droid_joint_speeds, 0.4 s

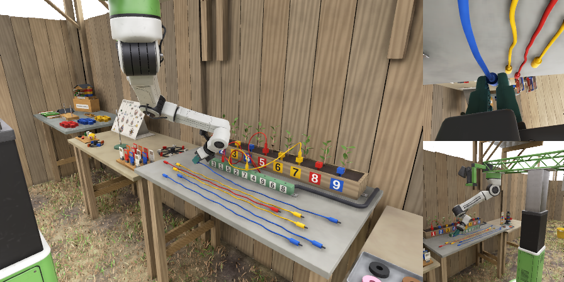R joints -59 60 114 97 -24 -110 37, 703 180 58, 2 75 -66, -100 -4 -8, 12. Torso joints 572. Base. Camera -93 -712 538, 68 67 -30, 70 -72 -2

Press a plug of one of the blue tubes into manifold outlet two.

[-0.38, 0.06, -0.08, 0.53, 0.06, 0.23, -0.28, 1.00, 0.000, 0.000, 0.000, 0.000]
